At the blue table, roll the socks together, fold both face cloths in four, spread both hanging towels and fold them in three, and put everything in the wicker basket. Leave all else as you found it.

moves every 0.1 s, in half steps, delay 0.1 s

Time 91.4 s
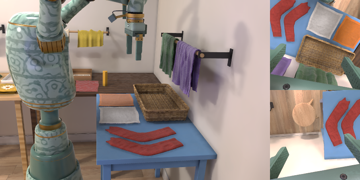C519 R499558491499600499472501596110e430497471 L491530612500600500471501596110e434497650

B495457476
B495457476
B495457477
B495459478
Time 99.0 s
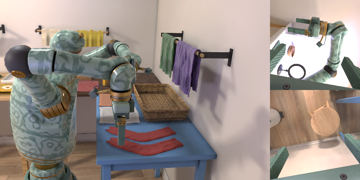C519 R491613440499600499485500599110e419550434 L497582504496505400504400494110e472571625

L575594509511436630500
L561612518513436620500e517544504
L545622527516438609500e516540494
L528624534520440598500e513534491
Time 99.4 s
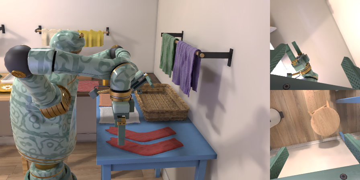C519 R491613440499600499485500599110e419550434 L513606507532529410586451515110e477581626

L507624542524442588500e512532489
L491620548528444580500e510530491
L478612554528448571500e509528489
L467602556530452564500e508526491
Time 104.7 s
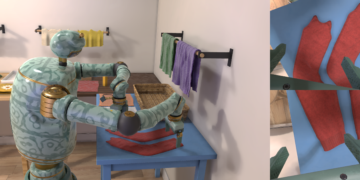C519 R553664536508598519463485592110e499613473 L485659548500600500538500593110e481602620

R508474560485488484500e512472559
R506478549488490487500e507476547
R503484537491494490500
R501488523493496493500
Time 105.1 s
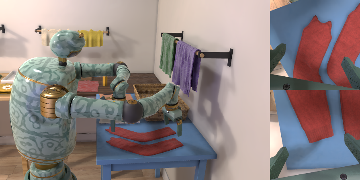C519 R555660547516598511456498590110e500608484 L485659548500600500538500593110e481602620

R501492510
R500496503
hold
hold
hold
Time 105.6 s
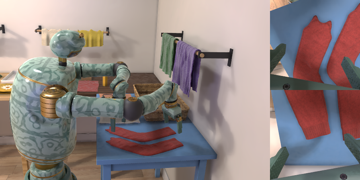C519 R555659548518598509455500589110e500607486 L485659548500600500538500593110e481602620

hold
hold
R496498498
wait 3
R501504501499498499489 L499504501500502500489
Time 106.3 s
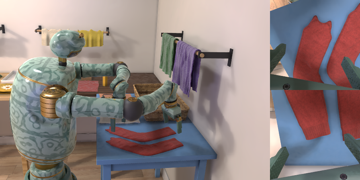C519 R555659548518598510455500589110e500607485 L485659548500600500538500593110e481602620

R503512503499498499478 L496512501500502500478
R504524504 L496524501500504500500
R508532506501498499490 L496532504500504500490
R509540508 L494540505500504500500
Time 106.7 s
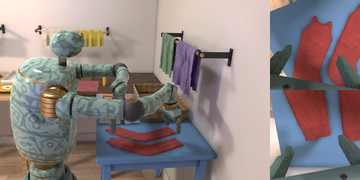C519 R555663549518598509454500589078e500609486 L485663548500600500540500592079e481605620

R509544508500498500489 L493544504500504500489
R509544508 L493546504500504500500
R511546509500498500489 L494546505500504500489
R509542508 L494542505
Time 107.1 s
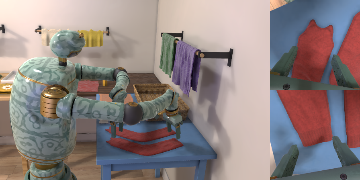C519 R558672550518598510453500588056e500614490 L483673549500600500543500590057e481611621

R508536506500498497489 L496536504500504500489
R507524505 L497526503
R503516503 L496518501500504500500e497522503
R500508503 Le497516503
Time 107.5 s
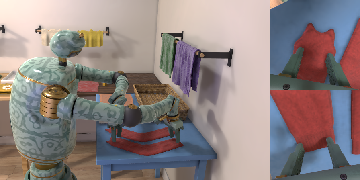C519 R559680552519598510452500588045e499619494 L483680550500600500545500589045e480618622

hold
R500498500
hold
L500500500
R500502500 L500504500
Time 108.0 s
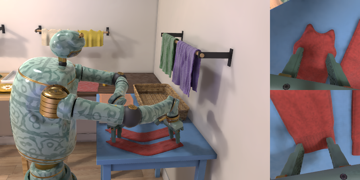C519 R559680552519598510452500588045e499619494 L482680550500600500546500589045e480619622

R499508499 L499508499
R497512500 L499512499
R499510499 L500512500
R500510500 L499510501
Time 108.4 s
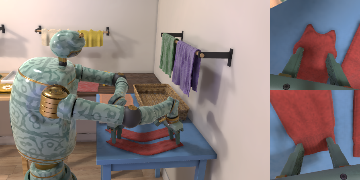C519 R559682552519598510452500588045e499620494 L483682550499600500546500589045e480621622

R500510500 L499510501
R499510501 L497510500
R499510501 L500512500
R500496500 L500500500
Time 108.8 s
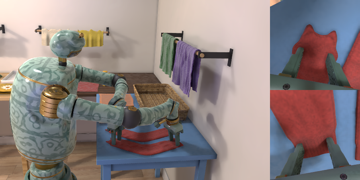C519 R560684552519598510452500588045e499621495 L482684550500600500546500589045e480622622

hold
L500500500
R497498500
hold
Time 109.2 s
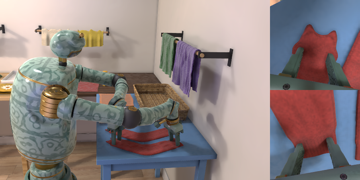C519 R560684552519598510452500588045e499621495 L483684550500600500546500589045e480621622

hold
R500500500
R500502500 L497502500
R500504500
R500504500 L499504499
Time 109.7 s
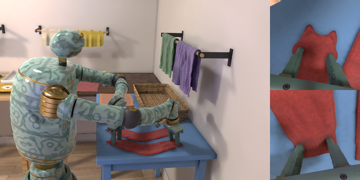C519 R560684552519598510452500588045e499621495 L482684550500600500546500589045e480621622

R500506500
hold
hold
hold
R500504500500500500492 L500504500500500500492
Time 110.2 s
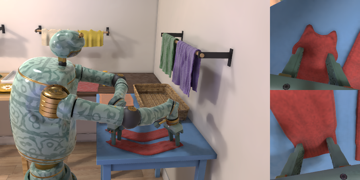C519 R560684552519598510452501588045e499621495 L482684550500600500546500589045e480621622

hold
R500506500
hold
R500506500501500501495 L499504501500500500495
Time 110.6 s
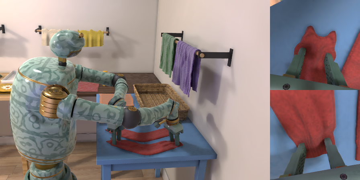C519 R560684552519598510452501588037e499621495 L482684550500600500546500589038e480621622

hold
R499506501 L500506500
hold
R499506501500500500494 L500504500500500500494
hold
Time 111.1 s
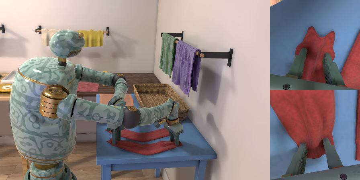C519 R560684552519598510452500588032e499621495 L482684550500600500546500589033e480621622

hold
hold
R500506500500500500494 L500504500499500501494
hold
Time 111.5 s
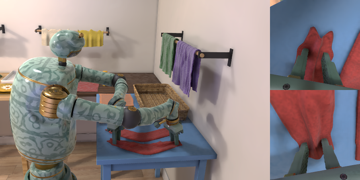C519 R560684552519598510452501588021e499621495 L482684550500600500546500589022e480622622

L499504501500500500500
hold
R500506500500500500494 L500506500500500500494
hold
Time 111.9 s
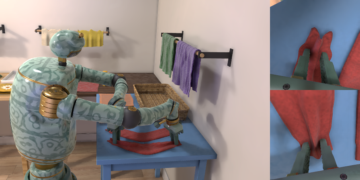C519 R560684552519598510452501588016e499621495 L482684550500600500546500589016e480622622

L500504500
hold
R500506500501500501494 L500504500500500500494
hold
hold
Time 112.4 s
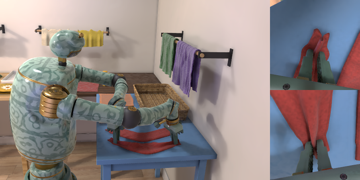C519 R560684552519598510452500588009e499621495 L482684550500600500546500589010e480622622

hold
R499506501500500500497 L500506500500500500497
L500504500500500500497
R499506499500500500503
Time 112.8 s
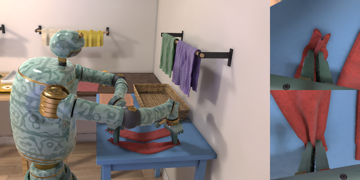C519 R560684552519598510452500588005e499621495 L482684550500600500546500589006e480622622

hold
R500506500500500500495
L500506500
hold
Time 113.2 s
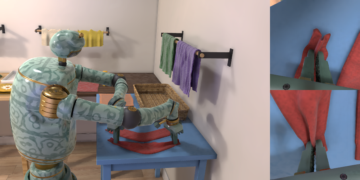C519 R560684552519598511452500588004e499621495 L482684550500600500546500589006e480622622

L500504500
hold
R499508499
hold
R499506499499500501500
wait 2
R500508500
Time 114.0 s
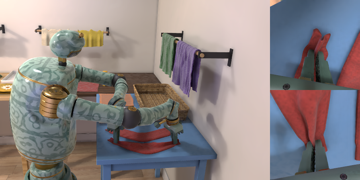C519 R560684552519598510452500588004e499621495 L482684550500600500546500589006e480622622

hold
R499506499 L500506500
hold
hold
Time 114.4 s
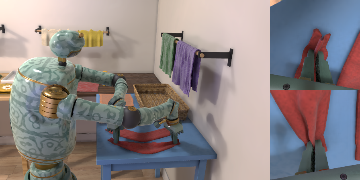C519 R560684552519598510452500588004e499621495 L482684550500600500546500589006e480622622

L500504500
R500508500
hold
R499506499
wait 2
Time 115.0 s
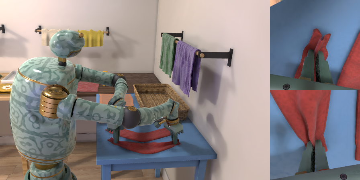C519 R560684552519598510452500588004e499621495 L482684550500600500546500589006e480622622

hold
R500508500 L500506500
hold
L500504500
R499506499
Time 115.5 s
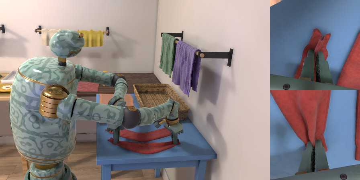C519 R560684552519598510452500588004e499621495 L482684550500600500546500589006e480622622

hold
hold
R500508500
hold
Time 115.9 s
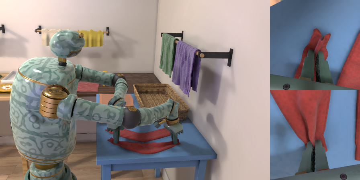C519 R560684552519598510452500588004e499621495 L482684550500600500546500589006e480621622

R499506499 L500506500
hold
hold
R500508500 L500504500
hold
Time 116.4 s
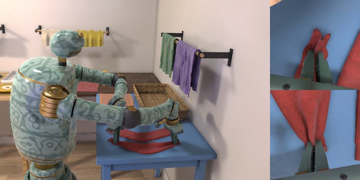C519 R560684552519598510452500588004e499621495 L482684550500600500546500589006e480621622

hold
R499506499
hold
hold
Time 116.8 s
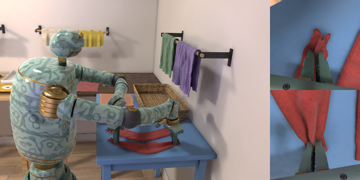C519 R560684552519598510452500588004e499621495 L482684550500600500546500589006e480621622

L500506500
R500508500
L500504500
hold
R500506500
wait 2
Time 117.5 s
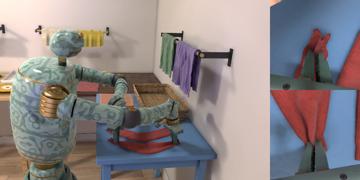C519 R560684552519598510452500588004e499621495 L482684550500600500546500589006e480621622

L500506500
hold
L500504500
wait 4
L500506500
hold
hold
R500502500501500499500 L499500501
R500494500502500496500 L499494501
R500482500503500495500 L499482501501500501495
R499470501503500495500 L499468501
R498460504 L497460503
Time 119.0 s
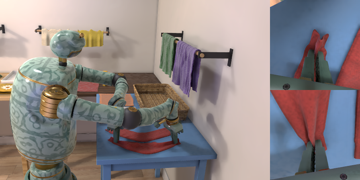C519 R560683552521597511452500588004e499621493 L483682550500600500545500589004e480620622

R498456504502500496500 L498456504
R497452505503500495500 L500452506
R497450505 L498450504
R497450505503500497500 L497452505
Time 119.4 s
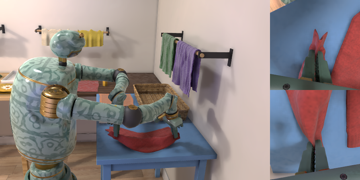C519 R560672553525596513452500588004e500616490 L482672551500600500546500589004e481610623

R498454507503500495500 L498454507
R498458507503500495500 L498458507e499476508
R497464505502500496500 L498466507
R498474507502500496500 L498476507
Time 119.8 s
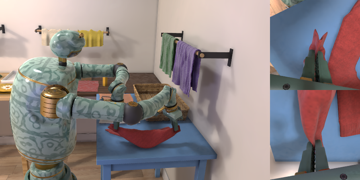C519 R559664554528595515452500588004e500613488 L482663552500600500545500589004e481605624

R497482508503500495500 L498484510
R496492514 L496490514
R496498520503500495500 L496498520
R495502528503500495500 L496502525
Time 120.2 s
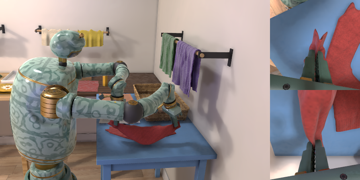C519 R559660557531594517452500588004e500611488 L482660555500600500546500589004e480602628

R494502532503498495500 L494502532
R492502536503500495500 L493502538
R491502538503500495500 L493504538
R492502536503500495500 L494504535
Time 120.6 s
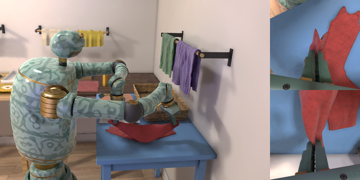C519 R558661564534592519452500588004e500612492 L481660562500600500546500589004e478603635

R495502531503500495500 L494502532
R496502525503500495500 L496502525
R496500517502500496500e499496508 L496500517
Re500494503
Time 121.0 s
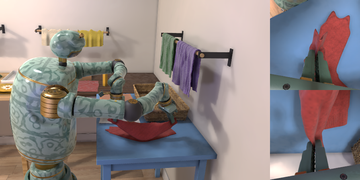C519 R557661569537590521452500587004e500613495 L480661568500600500546500589004e476603640

R500498503501500499500
hold
hold
L499500501
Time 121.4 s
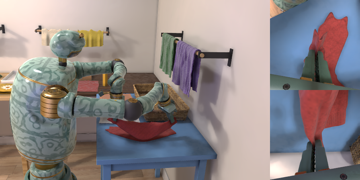C519 R557661570539590521452500588004e500612495 L480661569499600500546500589004e476603640

hold
R498506507 L498506507
R496514517 L496514517
R494524529 L494524529e487528528
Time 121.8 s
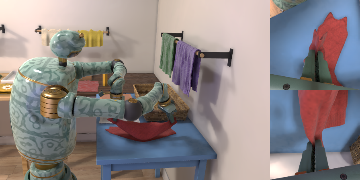C519 R557663572538590521451500587004e500613497 L479662570500600500545500589004e475604642

R495532537 L492532536
R493536538 L494536535
R494536532 L494538532
R494534524 L496536525
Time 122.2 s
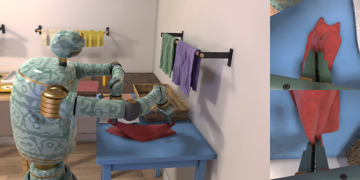C519 R556670579538590521452500588004e498617505 L478670578499600500546500589004e471611649

R497534518 L496536520
R498534515 L496534514
R498534513 L498534513
R496532511 L498534510
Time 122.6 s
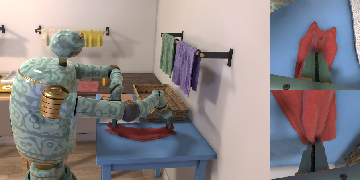C519 R555678583538590521452500587004e496621509 L478678581499600500546500589004e468617652

R497528508 L497530508
R497522505 L498522507
R498516504500500500510 L498516504500500500510
R500506503500500500506 L499508501500500500506
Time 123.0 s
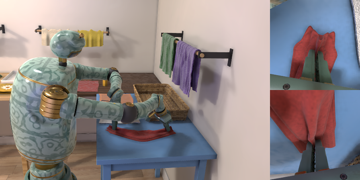C519 R555683584538590521451500587011e495623512 L477683583499600500546500589011e467621653

hold
hold
R500500500500500500509 L500500500500500500509
hold
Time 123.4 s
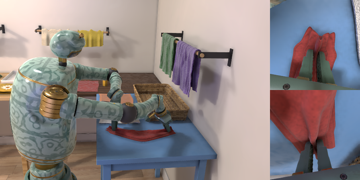C519 R555683585538590521451500587010e495624512 L477683583499600500546500589010e466621653

hold
hold
R499500499500500500510 L500500500500500500510
hold
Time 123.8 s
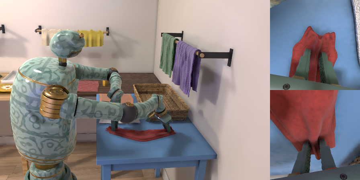C519 R555683585538590521451500587028e495624512 L477683583499600500546500589028e466621653

R500500500500500500509 L500500500500500500509
R500500500
R500500500500500500510 L499500499500500500510
hold
